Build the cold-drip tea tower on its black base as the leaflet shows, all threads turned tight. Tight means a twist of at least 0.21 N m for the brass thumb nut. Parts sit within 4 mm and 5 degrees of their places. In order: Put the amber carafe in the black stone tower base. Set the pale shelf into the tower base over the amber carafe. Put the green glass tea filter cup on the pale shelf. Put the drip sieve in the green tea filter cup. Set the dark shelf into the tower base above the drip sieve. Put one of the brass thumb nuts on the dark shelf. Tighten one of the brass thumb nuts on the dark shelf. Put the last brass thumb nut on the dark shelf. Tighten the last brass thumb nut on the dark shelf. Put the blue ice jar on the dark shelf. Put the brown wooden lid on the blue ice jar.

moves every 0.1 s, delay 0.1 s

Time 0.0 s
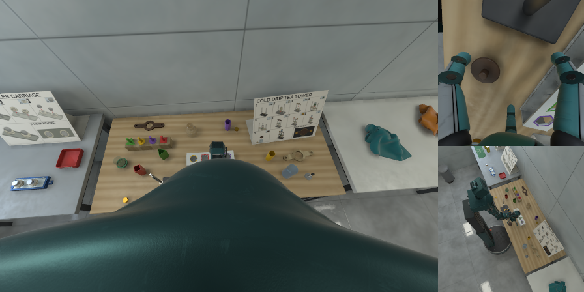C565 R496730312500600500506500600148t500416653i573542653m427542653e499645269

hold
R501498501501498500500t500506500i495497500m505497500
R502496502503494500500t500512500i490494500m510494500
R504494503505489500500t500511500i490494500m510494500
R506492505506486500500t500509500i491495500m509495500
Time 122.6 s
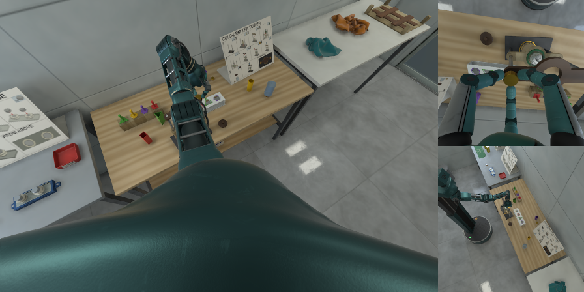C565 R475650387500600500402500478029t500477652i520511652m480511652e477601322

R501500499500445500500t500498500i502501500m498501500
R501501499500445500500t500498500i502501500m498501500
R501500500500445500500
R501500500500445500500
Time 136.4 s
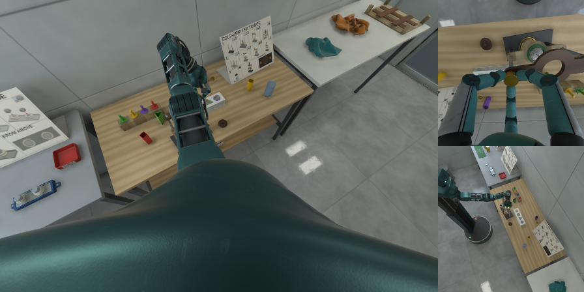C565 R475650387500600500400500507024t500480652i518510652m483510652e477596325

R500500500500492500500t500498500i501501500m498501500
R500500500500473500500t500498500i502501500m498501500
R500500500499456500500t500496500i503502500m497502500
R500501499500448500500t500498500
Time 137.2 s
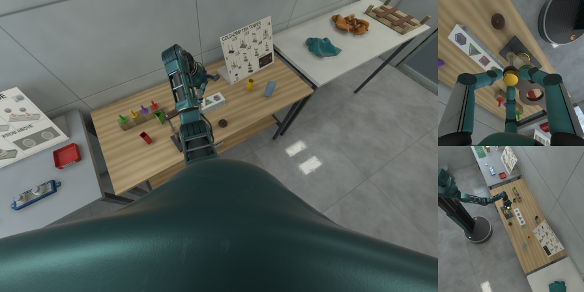C565 R475650387500600499444500417036t500474652i522513652m477513652e481615314

R501500500501450500500t500502501i498499501m502499501
R501500500501469501500t500508501i493496501m507496501
Rt500511500i490494500m510494500
Rt500502499i497498499m503498499
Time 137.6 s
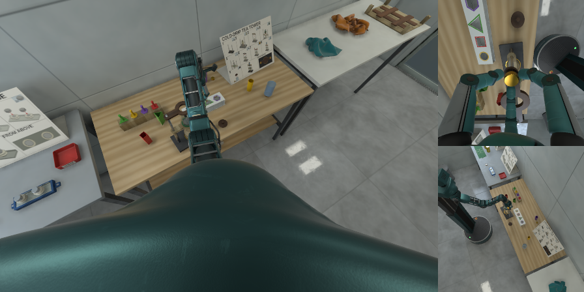C565 R475650387500600500498500400028t500478653i519511653m481511653e487620311

Rt500504498i494496497m506497497
Rt500507496i490494494m510494494
R500500500500506500500t500510496i488493494m512493494
R500500500499526500500i488493494
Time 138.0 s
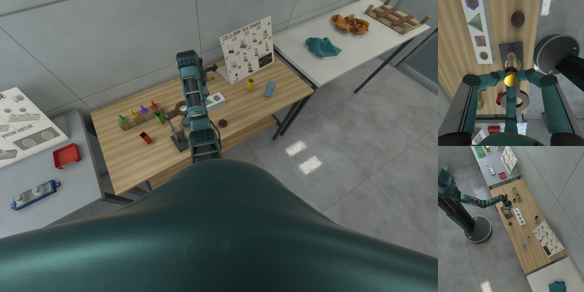C565 R475650387500600500497500400023t500481652i517510652m483510652e487621311

R500500500499545500500
R499500500500554499500i488493494m512493494
R499499500500556499500t500509496m513493493
R499499500500556499500
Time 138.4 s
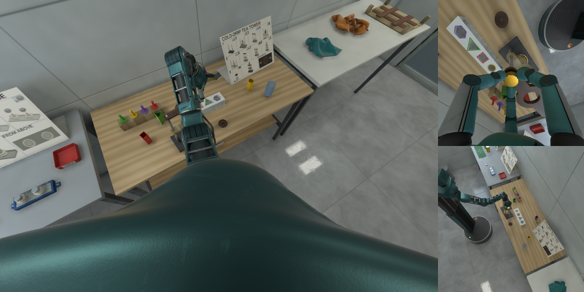C565 R475650387500600500438499422022t500481652i517510652m483510652e482617313

R499499500500555499500
R499499500500553500500
R499499500500549500500t500508497i489493495m510494495
R500499500500532500500t500503499i495497498m504497498
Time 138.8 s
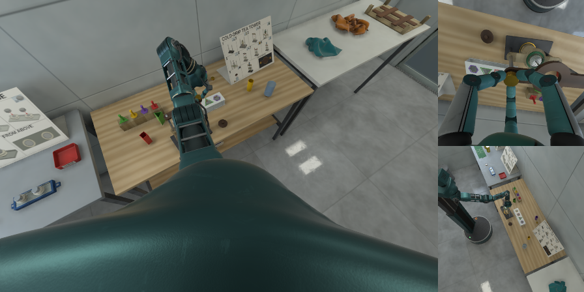C565 R475650387500600500401500488022t500481652i517510652m483510652e477603321

Rt500499500i501500500m499500500
R500499500499501500500
R500500500499496500500t500498500i501501500m499501500
R499500500500481500500t500498500i502501500m498501500
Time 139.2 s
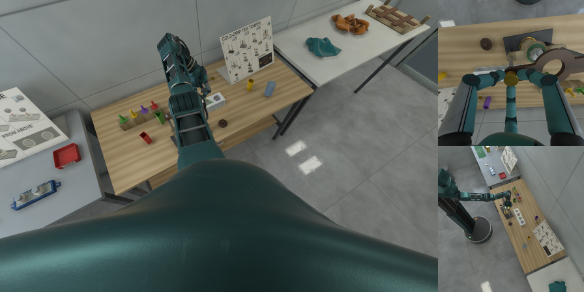C565 R475650387500600500400500507026t500479652i519511653m482510652e477595325

R499500500500462500500t500496500i504502500m496502500
R500500499500450500500t500495500i504502500m496503500
R501500499500446500500
R501501499500445500500m498501500
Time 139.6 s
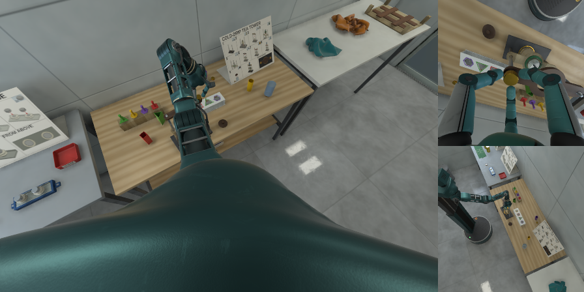C565 R475650387500600500412500453035t500474652i522513653m478513652e478607319

R501501499500444500500
R501500500500445500500
R501500500500446501500t500501500i499499500
R501500500501461501500t500506500i494496500m505497500
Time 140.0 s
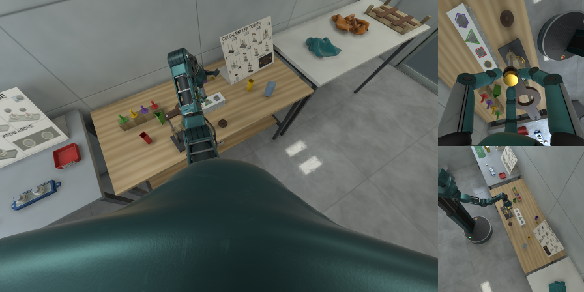C565 R475650387500600499473500404037t500473652i523513653m477513652e483618312

R501500500501483500500t500512500i489494500m510494500
Rt500512500i490494500m510494500
Rt500501499i496498498m502499499
Rt500504496i491495494m507496495
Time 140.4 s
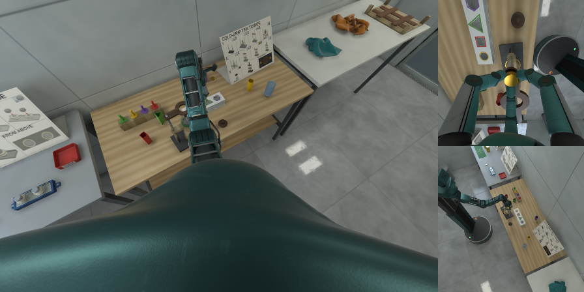C565 R475649387500600501498501400024t500481654i518510654m482510654e487620311

R500501500499501501500t500509494i486492491m512493492
R500500500500517501500
R499499500500538500500
R499499500500552499500m512493494
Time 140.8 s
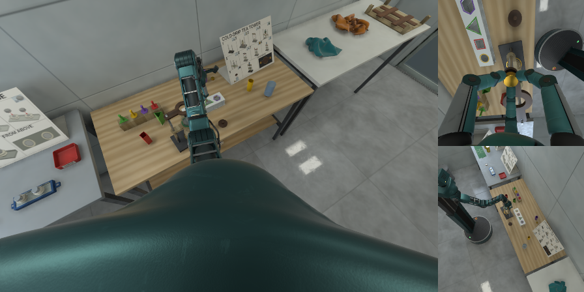C565 R475650387499600500481500402022t500481651i516509652m483510652e486620311

R499499500500556499500
R499499500500556500500
R499499500500556500500
R499499501500554499500
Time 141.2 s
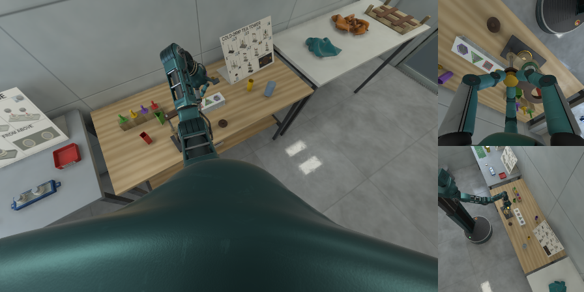C565 R475650387499600500416499445022t500481651i516509652m483510652e480613316

R499499501500551499500
R499499501500540499500
R500499500499522500500
hold
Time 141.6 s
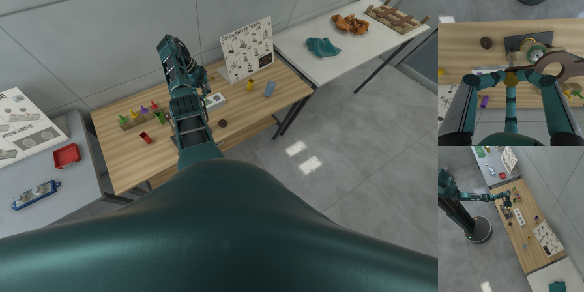C565 R475650387500600500400500506022t500480651i516510652m483510652e477597324

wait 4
R500498500
hold
hold
R499498500501499500500t500507497i490494495m509494495
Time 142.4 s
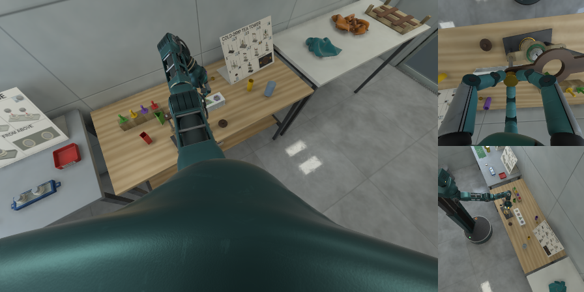C565 R475650387500600499400500508022t500481651i517510652m483510652e477595325

Rt500503499i496498498m503498498
R500498501500498500500t500499500i501500500m499500500
R500499501500494500500t500499500
R499499500500477500500t500499500i501501500m499501500
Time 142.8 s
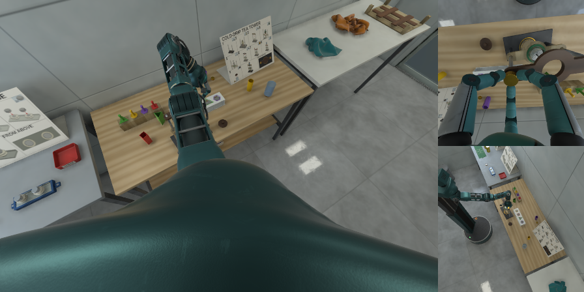C565 R475650387500600500400500506025t500479652i518511653m482510652e477595325

R499501499500459500500t500498499i501501499m498501500
R500501499500449500500t500496499i504502499m496502500
R501500499500446500500t500495500i505503500m496502501
R502500500500445500500
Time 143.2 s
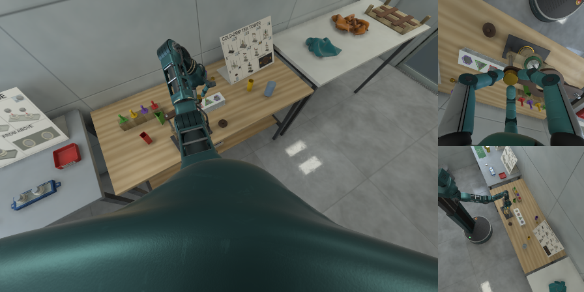C565 R475649387500600500414500449032t500475651i521512652m480512652e478608318

R501501500500445500500t500499501m498501501
R501501500500445500500
R501500500501447500500i498499500m502499500
R501500500501465500500t500506500i493496500m507496500
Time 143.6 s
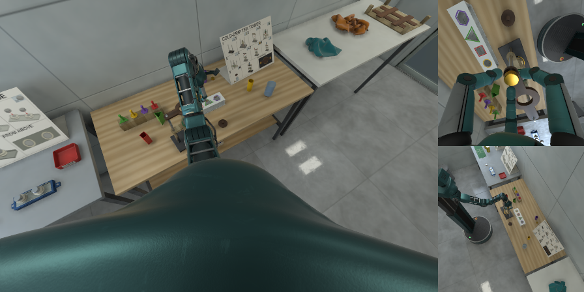C565 R475650387500600499477499403037t500473652i524514652m477513653e484618312

Rt500512500i490494500m511494500
R500500499t500512500i490494500m505497500
Rt500505500i500500499m501500499
Rt500503498i494497497m508496496
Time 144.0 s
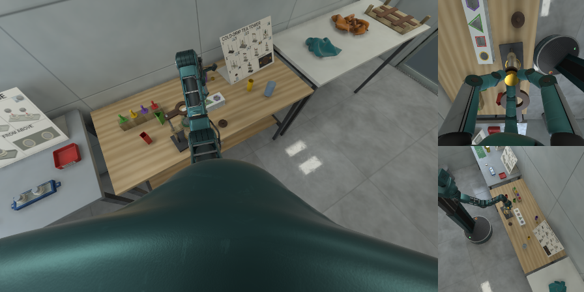C565 R475649387500600501498501400024t500481654i518511654m482510654e487620311

R500501499499503500500t500507495i488494493m514492493
R500501499499521500500
R500500499500542500500i489494495m512493494
R500500500500553500500t500508497i489494495m513493494
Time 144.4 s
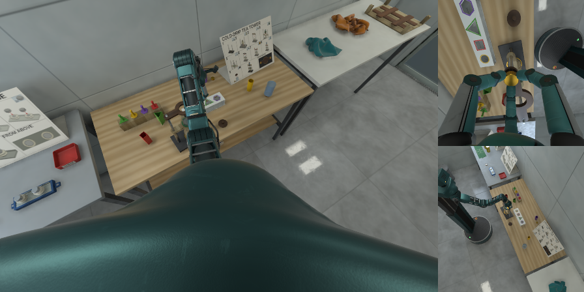C565 R475650387500600499477499403022t500481652i518510652m483510653e486620311

R500500500500556500500t500510496i488493494m514492493
R499500500500556499500t500511495i486492493m515492492
R499499500500555499500m515491492
R499499500500553499500
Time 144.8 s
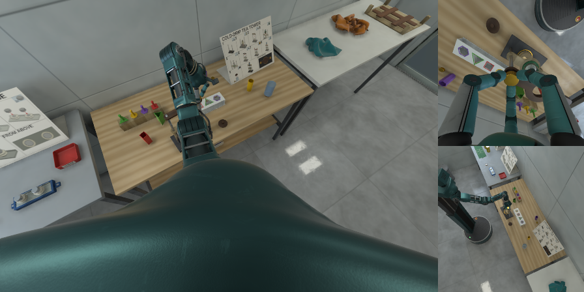C565 R475650387499600500414499449022t500481652i517510652m484509653e479612316

R499499500500550500500m514492493
R499499500500536500500t500505498i493496497m507496497
Rt500499500i500500501m499500500
Ri501500500
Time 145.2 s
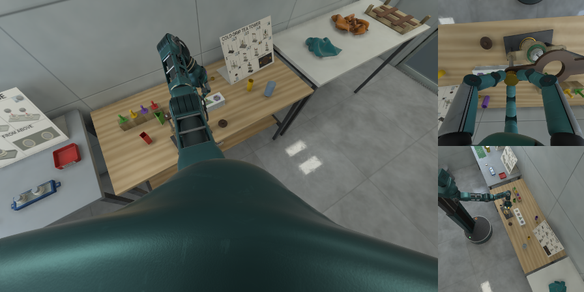C565 R475650387500600500400500507023t500480652i518510652m483510653e477597324

R500500500499498500500t500499500i501501500m499501500
R500500500499485500500t500499499i502501499m498501499
R499500500500465500500t500497500i503502500m497502500
R499500499500451500500t500494500i505503500m494503500
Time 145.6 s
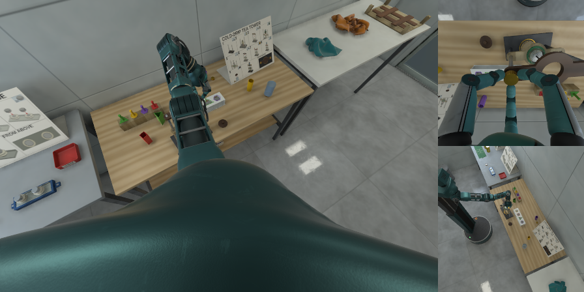C565 R475650387500600499400500492028t500478652i520511652m481511653e477597324

R500500499500446500500i503502500
R501500499501445500500t500497500
R502501499501445500500
R502501500500445500500
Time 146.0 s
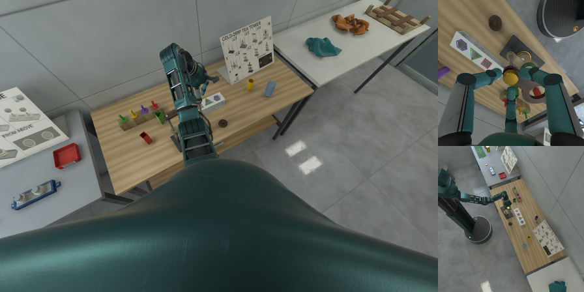C565 R475650387500600500435500424038t500472652i523513653m476514653e480613315

R501500500500445500500
R501499501500458500500t500506500i495497500m506497500
R500500500500479500500t500511500i490494500m511494500
R500500500t500512500i489494500m511493500
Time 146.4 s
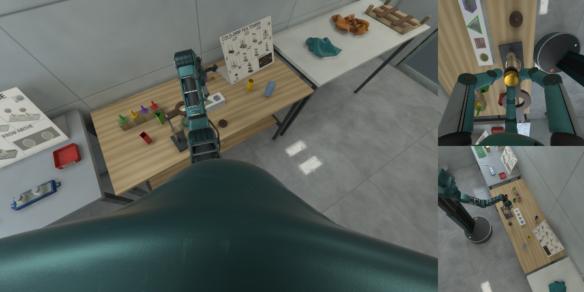C565 R475649387501600500496500400032t500476653i521512653m479512653e486620311

R500501499500500501500t500502499i497498498m504498498
Rt500503497i493496495m507496495
R500501500500501500500t500505496i490495494m509495494
R500500500500513500500i491495495
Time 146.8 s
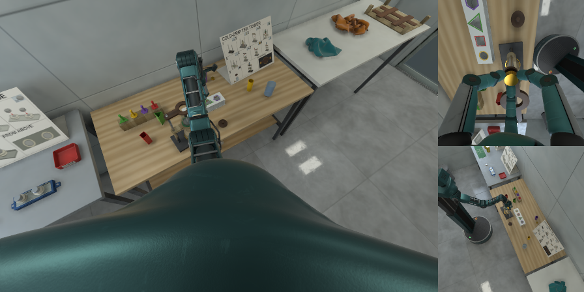C565 R475650387500600500498500400024t500480652i518510652m483510652e487620311

R500500500500534500500i492495496
R500499500500550500500
R499499500500555500500i492495496m509495495
R499499500500556499500t500507497i490494495m510494494
